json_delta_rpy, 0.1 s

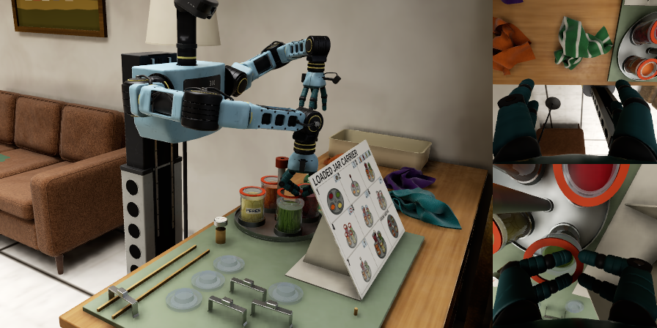R 502 -54 131, -1 -1 -100, 93 36 -1, 6, tips 19 -11 109, 19 12 109, -19 12 109, -19 -11 110. L 363 326 309, 0 0 -100, 0 -100 0, 112, tips 19 66 131, 19 -66 131, -19 -66 131, -19 66 131. Base. Camera 973 -1160 611, -48 82 -31, 86 52 3

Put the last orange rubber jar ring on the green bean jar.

{"right": {"position": {"x": -0.1, "y": -0.4, "z": 0.0}, "grip": 0.00}}
